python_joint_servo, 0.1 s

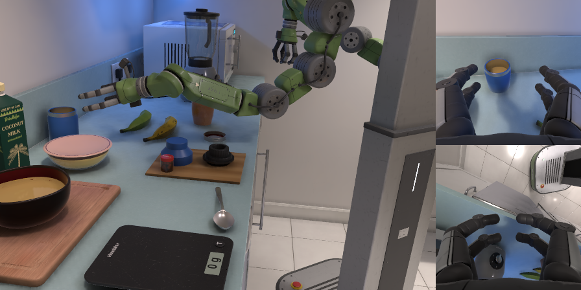R joints -21 12 88 20 75 -160 -76, 530 1 170, 2 9 -100, -99 17 0, 24, tips 18 -20 131, 18 20 130, -18 20 130, -18 -20 130. L joints 80 9 36 65 59 -57 62, 332 837 136, 66 69 -29, 73 -69 0, 106, tips 19 61 147, 18 -61 146, -18 -61 146, -18 61 147. Torso joints 723. Base. Camera -882 1109 437, 82 -47 -34, -48 -87 4
right.servo_j([-0.374, 0.209, 1.542, 0.343, 1.315, -2.787, -1.332])
right.gripper.move(0.024)
right.move_thumb(0.018, -0.020, 0.131)
right.move_index(0.018, 0.020, 0.130)
right.move_middle(-0.018, 0.020, 0.130)
right.move_ring(-0.018, -0.020, 0.130)
left.servo_j([1.390, 0.164, 0.620, 1.135, 1.037, -0.997, 1.087])
left.gripper.move(0.106)
left.move_thumb(0.019, 0.061, 0.147)
left.move_index(0.018, -0.061, 0.146)
left.move_middle(-0.018, -0.061, 0.146)
left.move_ring(-0.018, 0.061, 0.147)
torso.move(0.723)
base.move(0.000, 0.000, 0.000)

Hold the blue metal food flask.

right.servo_j([-0.372, 0.207, 1.545, 0.341, 1.318, -2.789, -1.330])
left.servo_j([1.337, 0.204, 0.591, 1.076, 0.834, -0.798, 1.162])
left.move_thumb(0.019, 0.062, 0.147)
left.move_middle(-0.018, -0.061, 0.147)
